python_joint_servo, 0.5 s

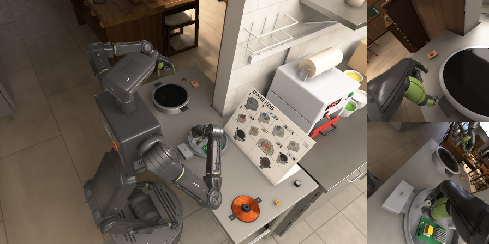R joints 30 29 -39 120 67 -86 -31, 342 -44 61, 0 2 -100, -1 100 2, 3, tips 16 34 125, 16 59 126, 7 45 63, -10 43 56, -22 42 51. L joints 11 89 -22 94 106 -45 -11, 443 464 113, -4 -19 -98, -98 19 1, 47, tips 15 -4 124, 15 -90 125, 6 -44 74, -10 -41 66, -21 -39 59. Torso joints 459. Base. Camera -174 -710 1205, 35 54 -76, 85 -52 2
right.servo_j([0.516, 0.509, -0.689, 2.089, 1.176, -1.495, -0.535])
right.gripper.move(0.003)
right.move_thumb(0.016, 0.034, 0.125)
right.move_index(0.016, 0.059, 0.126)
right.move_middle(0.007, 0.045, 0.063)
right.move_ring(-0.010, 0.043, 0.056)
right.move_little(-0.022, 0.042, 0.051)
left.servo_j([0.201, 1.550, -0.383, 1.644, 1.845, -0.782, -0.193])
left.gripper.move(0.047)
left.move_thumb(0.015, -0.004, 0.124)
left.move_index(0.015, -0.090, 0.125)
left.move_middle(0.006, -0.044, 0.074)
left.move_ring(-0.010, -0.041, 0.066)
left.move_little(-0.021, -0.039, 0.059)
torso.move(0.459)
base.move(0.000, 0.000, 0.000)

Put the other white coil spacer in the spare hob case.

right.servo_j([0.492, 0.515, -0.698, 2.071, 1.160, -1.468, -0.564])
right.gripper.move(0.000)
right.move_thumb(0.017, 0.043, 0.122)
right.move_index(0.018, 0.049, 0.123)
right.move_ring(-0.011, 0.043, 0.056)
left.servo_j([0.201, 1.550, -0.383, 1.645, 1.843, -0.783, -0.192])
left.gripper.move(0.048)
left.move_thumb(0.015, -0.005, 0.124)
